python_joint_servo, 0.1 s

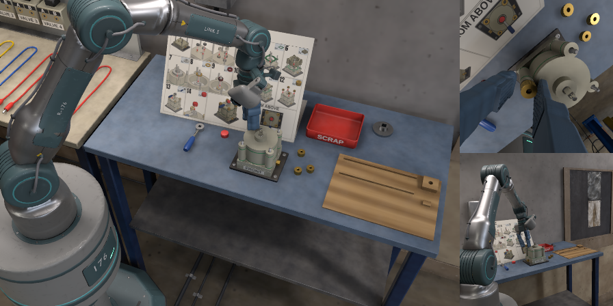R joints -49 31 90 -13 63 -159, 447 400 110, 11 -17 -98, 55 -81 20, 29. Torso joints 110. Base. Camera 730 -507 1055, -24 62 -75, 94 35 -1
arm.servo_j([-0.851, 0.542, 1.566, -0.224, 1.096, -2.778])
arm.gripper.move(0.029)
torso.move(0.110)
base.move(0.000, 0.000, 0.000)

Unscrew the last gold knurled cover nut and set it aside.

arm.servo_j([-0.844, 0.546, 1.540, -0.209, 1.143, -2.659])
